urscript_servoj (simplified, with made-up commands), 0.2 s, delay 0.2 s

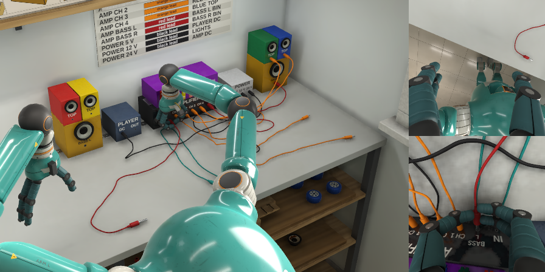R joints 113 91 -77 68 90 -89 -66, 581 -558 23, 10 -17 -98, 35 93 -13, 5, tips 0 -12 129, 12 8 131, -12 11 131. L joints 157 74 -73 105 -47 113 -14, 371 167 258, 0 0 -100, 0 -100 0, 126, tips 0 75 145, 12 -74 147, -12 -74 147. Torso joints 324. Base. Camera -604 873 1231, 49 -67 -56, -80 -60 2
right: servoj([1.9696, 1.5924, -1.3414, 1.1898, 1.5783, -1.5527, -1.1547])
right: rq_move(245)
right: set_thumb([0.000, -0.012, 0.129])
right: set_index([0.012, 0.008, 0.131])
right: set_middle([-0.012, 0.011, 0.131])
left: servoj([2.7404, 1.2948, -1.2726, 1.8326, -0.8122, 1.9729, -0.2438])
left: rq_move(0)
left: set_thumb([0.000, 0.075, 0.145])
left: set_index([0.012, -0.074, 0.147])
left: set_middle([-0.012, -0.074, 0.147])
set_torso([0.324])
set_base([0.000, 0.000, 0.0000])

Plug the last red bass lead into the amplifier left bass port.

right: servoj([1.9738, 1.5437, -1.3392, 1.1023, 1.5671, -1.5519, -1.1955])
right: rq_move(255)
right: set_thumb([0.000, 0.002, 0.120])
right: set_index([0.012, -0.004, 0.124])
right: set_middle([-0.012, -0.002, 0.124])
left: servoj([2.7380, 1.2910, -1.2743, 1.8276, -0.8152, 1.9728, -0.2467])
set_base([0.000, 0.000, 0.0003])
